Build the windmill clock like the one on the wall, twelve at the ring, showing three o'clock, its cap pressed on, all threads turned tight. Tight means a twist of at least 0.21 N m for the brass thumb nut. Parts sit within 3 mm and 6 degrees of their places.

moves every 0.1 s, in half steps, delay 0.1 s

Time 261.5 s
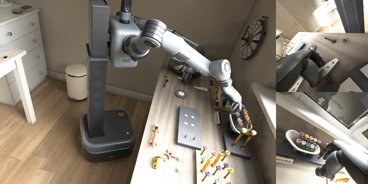C537 R634645432500600500584500446038t516519623i526574624m506574625r487540567e527568440 L619688558500600500554500584038t517481624i526427625m506427624r487460567e559618612

L500506500t500496500i500505500m500505500
L500508500t500501500i500505500m500499500
Lt500499500i500501500m500501500
Lt501489498i500504499m500505498r500500499
Lt502478495i499508498m500510497r500500497
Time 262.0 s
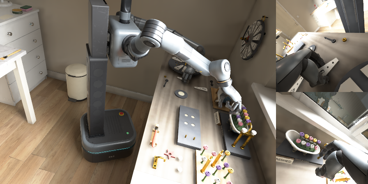C537 R634645432500600500584500446038t516519623i526574624m506574625r487540567e527568440 L619689557500600500554500584034t517481624i525432625m506430625r487460566e559619611

L500506502t502472492i499512496m500512495
L498504500m500512496r500500497
Lt502474493i499513497m500513496r500500497
L500504500r500500497
Lr500500497
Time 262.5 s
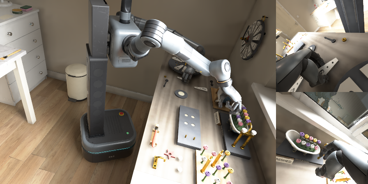C537 R634645432500600500584500446038t516519623i526574624m506574625r487540567e527568440 L619689558500600500554500584030t516478623i525433624m506431624r487460562e559619612

hold
Li499512496r500499497
L500504500
L500500500
L500492500r500499499
L500470500500498500500
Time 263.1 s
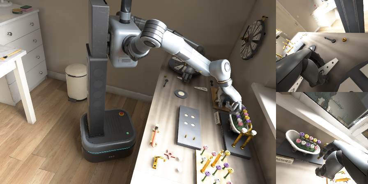C537 R634645432500600500584500446038t516519623i526574624m506574625r487540567e527568440 L619689558500600500554500584030t516478623i525433624m506431624r487459558e559618612

L499448504500492500500t503477494i499510497m500511496r500499499
L496436518500476500500t503481496i499508498m500509497r500499499e487460563
L491436531500456500500e476450593
L487452544500432500500t502480495i499509498m500510497e454448615
L483474554498414500500t502477494i499511497m500511496e441444618
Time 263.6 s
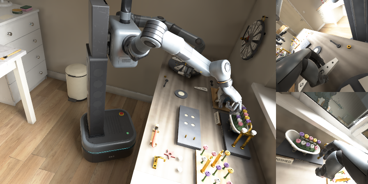C537 R634645432500600500584500446038t516519623i526574624m506574625r487540567e527568439 L618676561500600501537499593031t517479623i525432624m506431624r486457556e556610625

L482486559498406500500t502475493i499512497m500512496e431430603
L480494557500406502500t503474492i499513496m500513495e431418574
L483498547498416501500
L486500540498430500500t503474493
L488500532500442500500
